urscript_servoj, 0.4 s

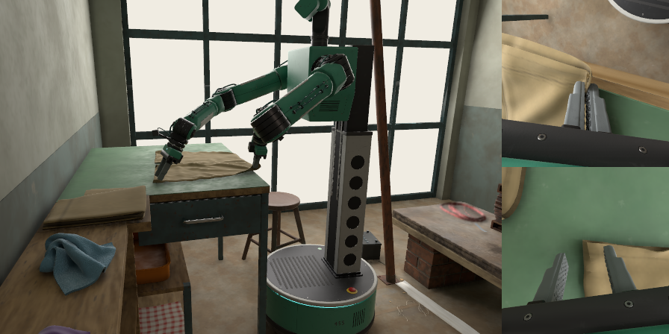R joints 72 -7 -95 52 51 -57 56, 741 149 833, 49 12 -86, 27 -96 1, 42. L joints 63 36 -105 132 -138 61 -73, 332 21 831, 8 -41 -91, -2 91 -42, 3. Torso joints 671. Base. Camera 633 1587 1225, -17 -95 -25, -98 17 1
servoj([1.2497, -0.1191, -1.6619, 0.9080, 0.8846, -1.0031, 0.9792]) # right
rq_move(157) # right
servoj([1.1046, 0.6232, -1.8301, 2.3029, -2.4007, 1.0588, -1.2771]) # left
rq_move(247) # left
set_torso([0.671])
set_base([0.000, 0.000, 0.0000])

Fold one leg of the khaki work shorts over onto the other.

servoj([1.2292, -0.1319, -1.6637, 0.8724, 0.8740, -0.9789, 0.9711]) # right
servoj([1.1049, 0.6232, -1.8303, 2.3028, -2.3991, 1.0586, -1.2778]) # left
rq_move(255) # left
set_base([0.000, 0.000, -0.0001])
